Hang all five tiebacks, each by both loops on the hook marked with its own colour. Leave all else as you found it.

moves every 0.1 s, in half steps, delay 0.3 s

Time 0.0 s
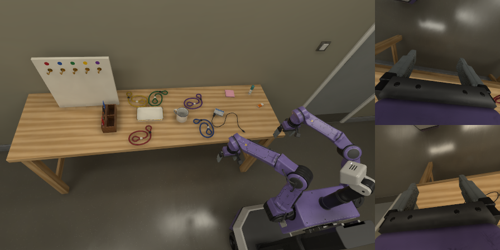C555 R680765430500600500401500483094e750731388 L591788394500600500402500483094e650711338

hold
R500496500 L500496500
R500486500e500486500 L500484500e500486500
R500468500e500468500 L500468500e500468500
R500450500e500452500 L500450500e500452500
R502434499e496442498 L502436499e501444497
R502432499e495442496 L502432499e501442497
R500436500e496442498 L500436500e501442497
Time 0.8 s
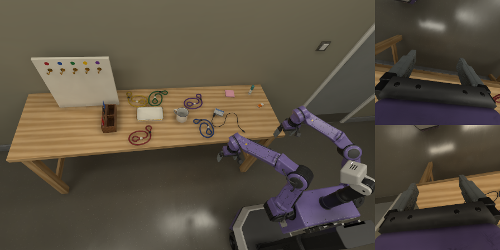C555 R680763430500600500401500483094e750729388 L591786394500600500402500483094e650710338

R500442500e499442498 L500442500e500442500
R500442500e500442500 L500442500e500442500
R500444500e500442500 L500444500e500442500
R500442500e500442500 L500442500e500442500
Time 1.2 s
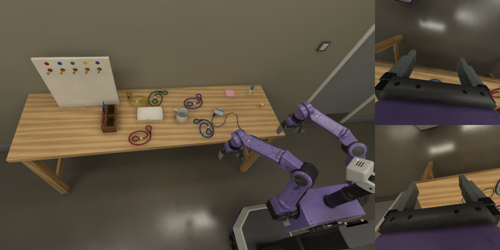C555 R680753430500600500401500483094e749720388 L591776394500600500401500483094e650701338

R500442500e500442500 L500442500e500442500
R500442500e500442500 L500442500e500442500
R500446500e501444502 L500446500e501442502
R500456500e506446506 L500456500e499444503
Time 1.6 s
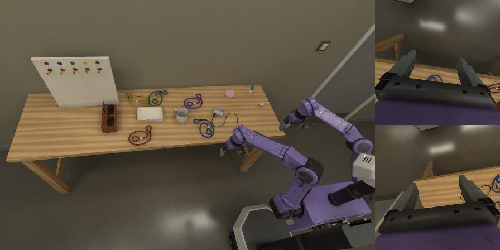C555 R680744430500600500401500483094e749711388 L591767394500600500402500483094e650692338

R500472500e506462506 L500472500e499460503
hold
hold
hold
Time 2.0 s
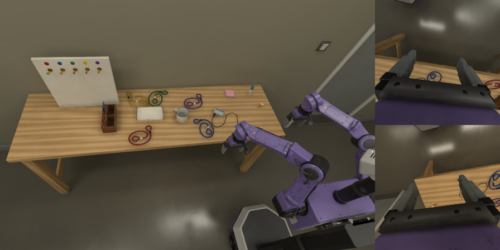C555 R680735430500600500401500483094e749702388 L591758394500600500402500483094e650683338

hold
hold
hold
L503502501500504500500
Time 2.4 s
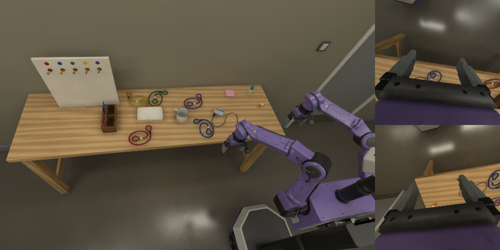C555 R680734430500600500401500483094e750700388 L591756394500600500402500483094e650680338

L506506506499508498500
L511510512498518497500
L516514521498526497500
L520520527498538494500
L528524534498548494500e466502503
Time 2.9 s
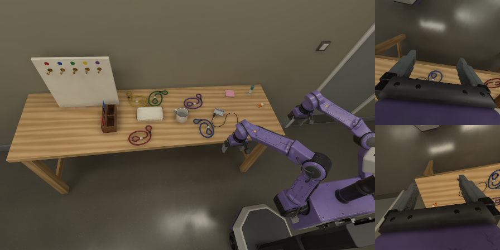C555 R680734430500600500401500483094e750700388 L591757394500600500401500485094e650680338

L535528542499558491500e456504503
L542530549501566490500e450506504
L549530556504576488500e446508505
L558528562508584487500e441510505
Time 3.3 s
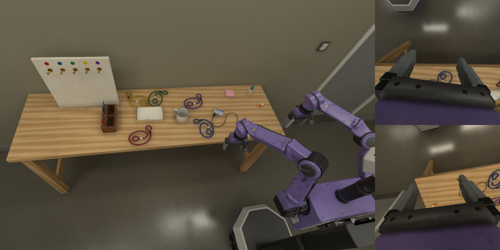C555 R680734430500600500401500483094e750700388 L595760399503600498400503506094e646680339

L567524568513594487500e436514504
L576516575517600486500e430518503
L584506579523606485500e426522504
L590494585532612483500e420526503
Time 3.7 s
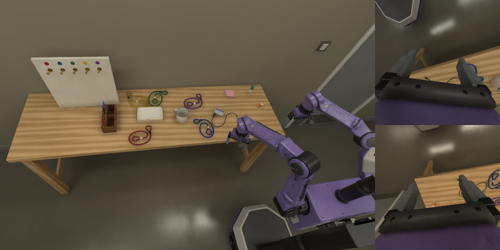C555 R680734430500600500401500483094e750700388 L602765408508600497411509546094e638681340

L594476587539616483500e416530500
L595456588551620486500e411536496
L592432588562620488500e409542493
R502500499 L587414584570616487500e405550486
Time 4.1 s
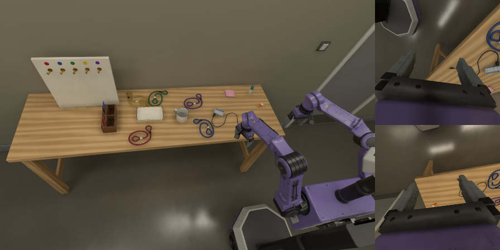C555 R680734430500600500401500483094e750700388 L617766422518598504460504591094e624686342

L579420565572598479500e397562482
L572450536565568464500e389576473
L567480511552540449500e385590464
L562492492544522440500e388604457
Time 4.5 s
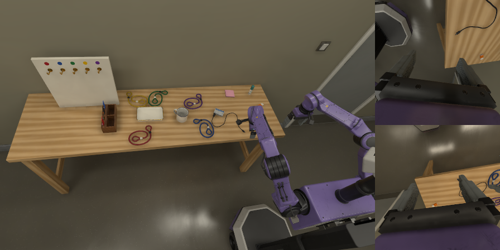C555 R680734430500600500401500483094e750700388 L632755435533592520521472594094e610693341

L558484483542514436500e395616450
L549470477545508437500e403626444
L540454473547504437500e413636438
L526434473552496437500e428640430
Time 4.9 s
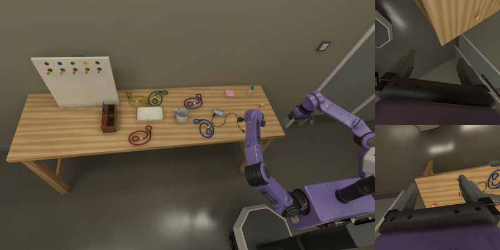C555 R680734430500600500401500483094e750699388 L641752436558575532527445579094e596703337

R500500500 L517414486552482434500e447626434
L509402513545466434500e469590453
L500404540533452437500e486546471
L488412558520442443500e496514486
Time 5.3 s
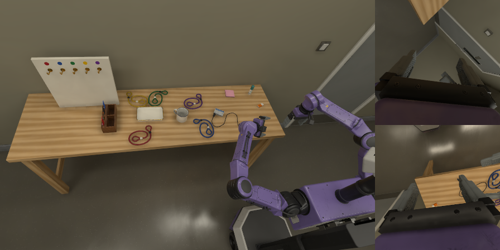C555 R680734430500600500401500483094e750700388 L647743432580536549501418558094e580728325

L470422563509436448500e500500493
L449436558501430454500
L432448550495428456500
L418458540488426457500e501492494
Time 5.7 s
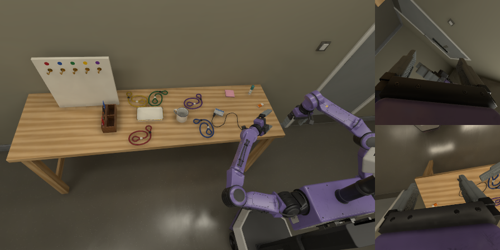C555 R680734430500600500401500483094e750700388 L647729438572504570465416541094e578733321

L407464530486426457500e501494497
L401474517483426456500e501494497
L400488504480428456500e502494499
L401498489478430457500e502492499
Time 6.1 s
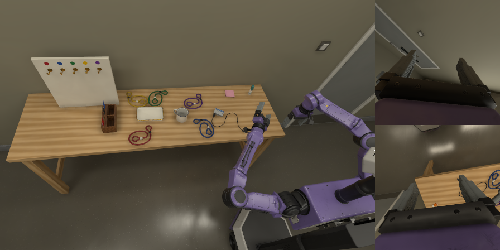C555 R680734430500600500401500483094e750700388 L636720446540492591434429523094e578732320

L407510475476434456500e502490496
L414522464472436458500e502488496
L423534453471438459500e503490501
L434542443470442462500
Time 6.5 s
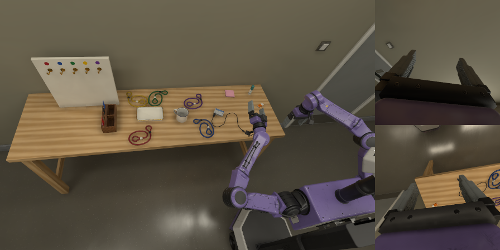C555 R680734430500600500401500483094e750700388 L620718447501498600415448500094e578732320

L445550436470444462500
L455552429470448462500e504490502
L466556424470450465500
L475556423468454466500
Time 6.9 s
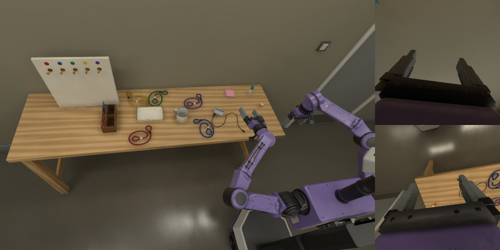C555 R680734430500600500401500483094e750700388 L608722440471515594409465477094e579731319

L483556420469458468500e503488498
L493552421470460469500e503488501
L499548422473462470500e501492502
L501540425477464472500e502492503
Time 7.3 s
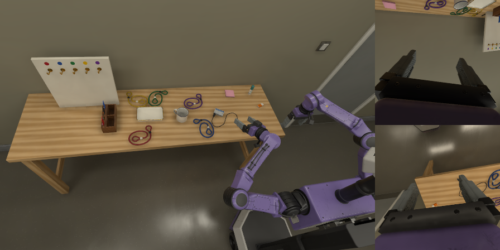C555 R680734430500600500401500483094e750700388 L602730428453536580412477459094e579730319

L502530431482466473500e502492499
L502520438490466473500e504492502
L502512448495466474500e502494503
L502506456498466475500e502494506
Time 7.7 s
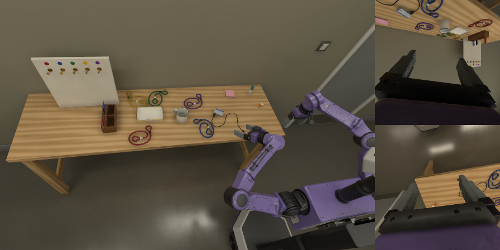C555 R680734430500600500401500483094e750700388 L601737416446554564418484444094e579730319

L502502463500470478500
L502500470502474482500
L503500476503480486500
L502500482502484489500
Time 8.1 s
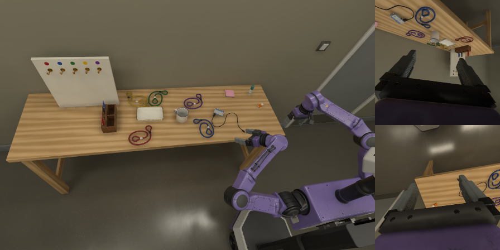C555 R680734430500600500401500483094e750700388 L601739408444564553428493431094e579729319

L501500487
L500500493499494496500
L501500497
hold
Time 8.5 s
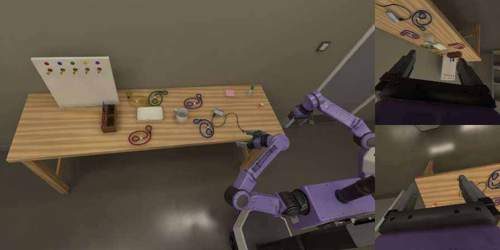C555 R680734430500600500401500483094e750700388 L601739404443568547436500423094e579728319

hold
hold
B501500503
B502500510
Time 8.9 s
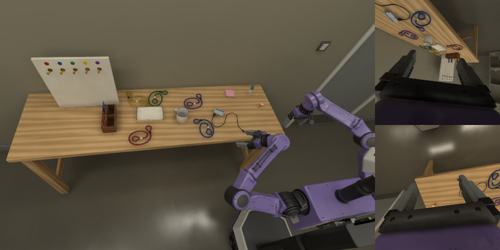C555 R680734430500600500401500483094e750700388 L601739404443568546437500422094e580728319

B504500519
B505500529
R497500499 B507500538
L498500497 B509500546
L498500497 B510501554
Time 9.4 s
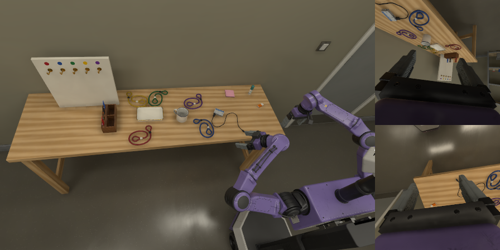C555 R677734430500600500402500481094e748700390 L599739402442568545439500421094e579728317

R497500499 B512501561
B513501567
L499500498 B514501572
B515501578
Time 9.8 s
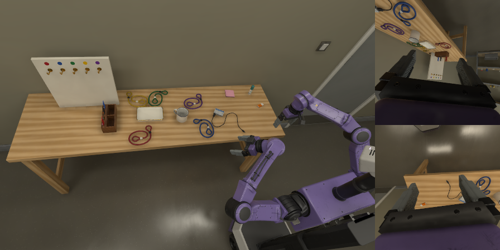C555 R662734428500600500405500469094e738700397 L588739390437568537449500414094e579728303

B516501582
B517501585
L499500498 B517501588
B517502590
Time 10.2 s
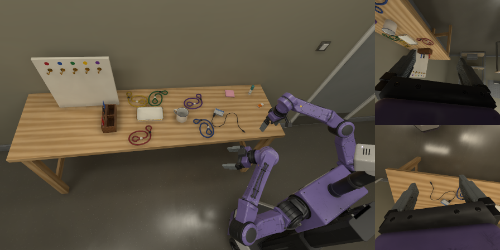C555 R639734421500600500413500451094e719700405 L574739369431568524467500406094e582728282

B517502591
R501500497 B517502589
B517502587
B517502585
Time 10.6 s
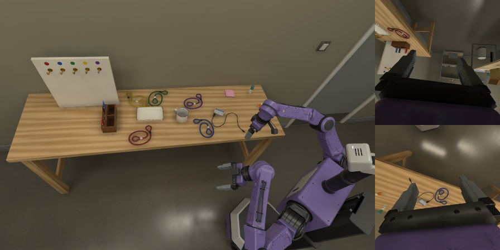C555 R613734407500600500427500431094e694700410 L562739341427568507491500400094e591729258

B516502582
B515501578
B514501573
B513501567
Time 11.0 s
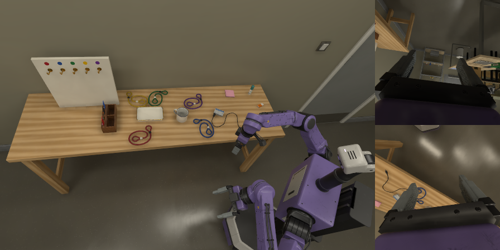C555 R591734385500600500447500415094e668700409 L558739309428568489515500401094e606729236

R501498502 B512501561
B510501554
L499500503 B509501547
R501500502 B507501538
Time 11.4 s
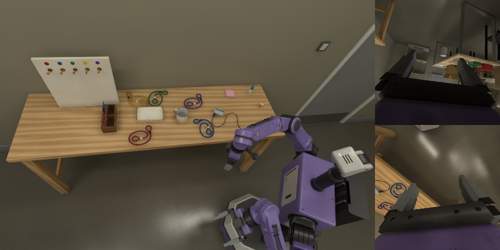C555 R575734362500600500467500406094e644700402 L561739280432568473537500407094e626729219

R502500503 B506501529
L501498504 B504501520
L501498504 B502501511
R501500504
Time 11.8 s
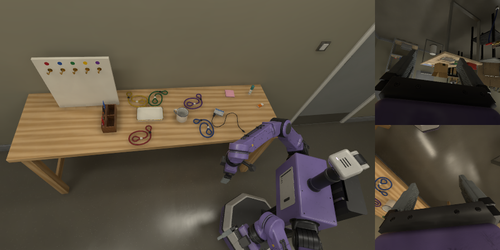C555 R570734349500600500478500402094e635700398 L564739266436568465548500412094e634728214

hold
R501498502
hold
hold
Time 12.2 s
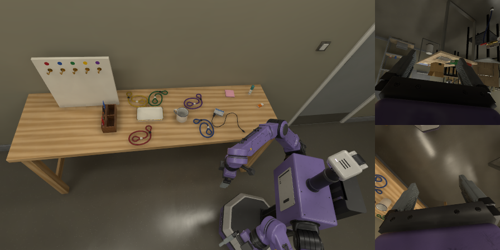C555 R568734345500600500482500402094e632700397 L566739262437568463551500414094e638728212

hold
hold
B500500500
B504500500
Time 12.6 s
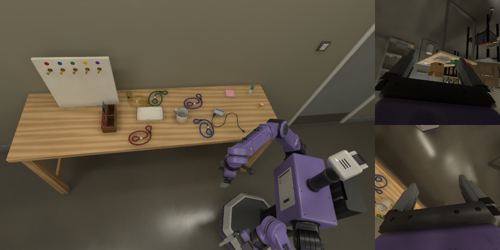C555 R568734345500600500482500402094e632700396 L566739262437568463551500414094e638728212

B511500500
B520500499
B528500496
B536500494
B543499494
